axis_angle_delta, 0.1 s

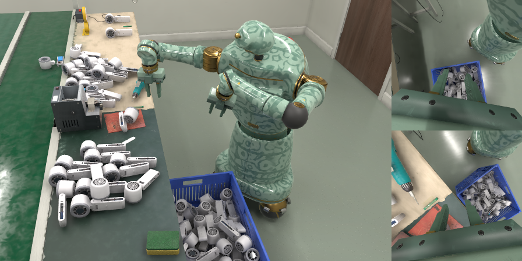R 484 -363 836, -5 7 -100, -35 93 8, 38. L 410 -83 808, -20 -32 -93, -37 90 -23, 38. Camera 1566 538 1685, -68 -42 -60, -55 84 3

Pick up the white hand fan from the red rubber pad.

right position: 0.0 0.0 -0.1; rotation: 0.21 0.85 0.47 0.1
left position: 0.0 -0.1 -0.7; rotation: -0.64 0.76 -0.03 0.1
